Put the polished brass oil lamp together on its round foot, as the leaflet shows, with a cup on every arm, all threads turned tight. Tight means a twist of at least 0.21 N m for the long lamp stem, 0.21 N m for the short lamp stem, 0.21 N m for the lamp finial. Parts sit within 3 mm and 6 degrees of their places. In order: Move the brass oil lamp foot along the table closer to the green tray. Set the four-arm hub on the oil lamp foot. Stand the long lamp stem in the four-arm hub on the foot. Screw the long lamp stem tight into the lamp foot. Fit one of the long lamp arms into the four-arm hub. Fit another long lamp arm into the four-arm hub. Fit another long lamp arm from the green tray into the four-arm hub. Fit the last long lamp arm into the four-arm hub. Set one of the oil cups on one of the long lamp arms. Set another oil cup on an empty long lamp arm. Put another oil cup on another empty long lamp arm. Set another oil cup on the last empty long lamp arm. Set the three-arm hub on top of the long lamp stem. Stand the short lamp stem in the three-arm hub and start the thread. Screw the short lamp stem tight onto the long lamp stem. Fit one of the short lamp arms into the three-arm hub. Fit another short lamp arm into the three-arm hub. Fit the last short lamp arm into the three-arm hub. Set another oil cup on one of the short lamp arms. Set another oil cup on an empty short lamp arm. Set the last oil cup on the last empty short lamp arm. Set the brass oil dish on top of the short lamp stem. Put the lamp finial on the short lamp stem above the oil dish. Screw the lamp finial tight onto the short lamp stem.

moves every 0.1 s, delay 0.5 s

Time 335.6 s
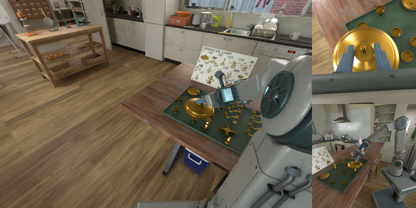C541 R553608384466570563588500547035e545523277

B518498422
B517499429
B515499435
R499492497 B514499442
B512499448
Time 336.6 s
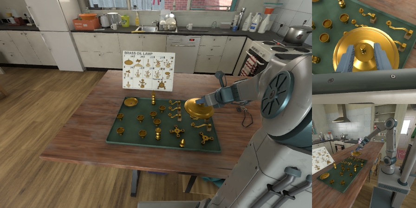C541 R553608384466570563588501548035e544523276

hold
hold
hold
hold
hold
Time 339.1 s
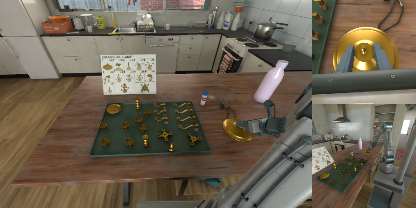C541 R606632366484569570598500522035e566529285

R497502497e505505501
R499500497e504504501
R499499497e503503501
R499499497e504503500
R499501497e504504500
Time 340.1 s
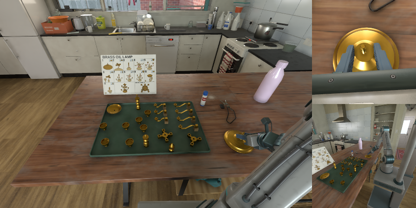C541 R613651364486569571598500519035e581538291

R500494498501500501500
hold
hold
hold
R500494497
hold
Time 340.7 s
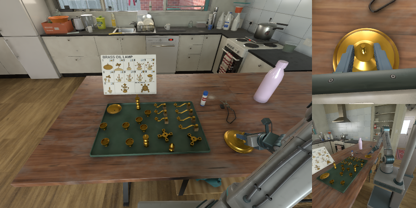C541 R613651364486568572598500519035e582538291

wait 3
R500499499500500500525
hold
hold
R499502499
R499497500499501500500
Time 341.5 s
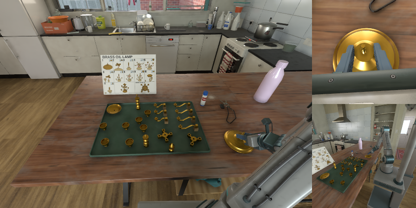C541 R612651364486568572598500519035e582538291

R498487500498501500500
R496476500
R492468501498500500500
R479469502495500499500
R459475503490500498500
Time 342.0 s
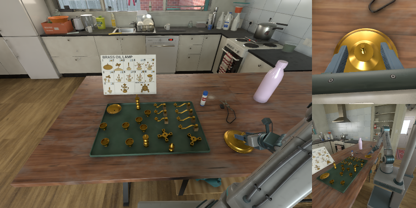C541 R613650364486568572598500519060e581537291

R441485504487499498538
R433493504485499497500
R432499503484499497500
R431502503484499497500
R430505503484500498500
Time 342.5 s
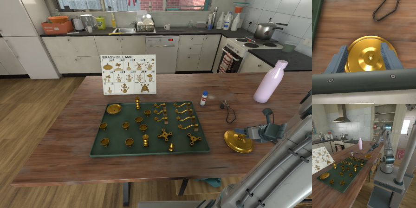C541 R607638364487572568598500519060e571531287

R430508504484500498500
R431510503483500498500
R432511503484499497500
R432513503484500497500
R432515502484500497500
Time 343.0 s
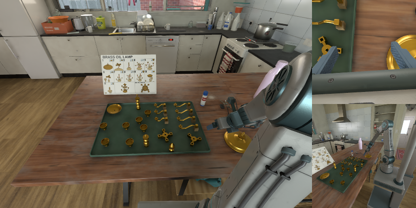C541 R574636366491588547598499520098e550524282

R433518503484500497500
R435521502485500497500
R444524502487500498500
R459525501490500499500
R476520500
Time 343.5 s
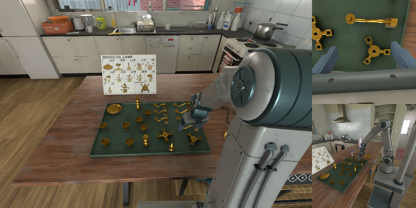C541 R539641367496598521598500521098e540525288

R490511500498499500500
hold
hold
hold
hold
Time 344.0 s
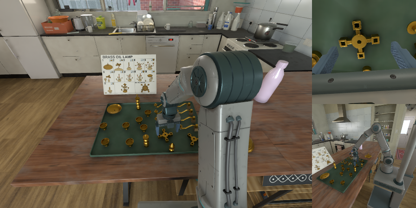C541 R512653368500600499598500521098e529533308

R500506501501500500500
R500513502502500500500
R500516501
R500514501
R500509500
hold
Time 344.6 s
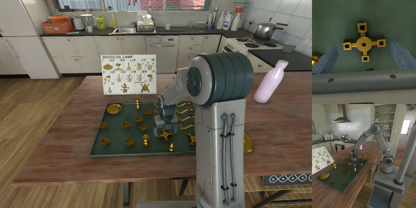C541 R511654368500600498598500522098e528533309

hold
R500500499500500501460
R500500500500500501460
R501500500500500500460
R501500500500500500490
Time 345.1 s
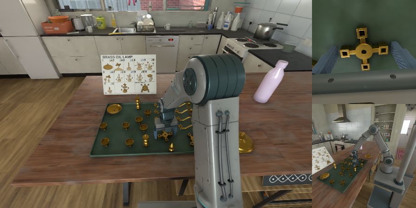C541 R511660369500600500598500522098e527536313

R500500500500500500490
R500500500500500500490
hold
hold
hold
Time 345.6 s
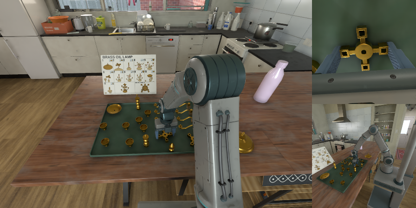C541 R511660368500600500598500522083e528536313

hold
R503486500
R509471500
R525458499500501500500
R543456497
R558461497500502500500
R565469497500502500500
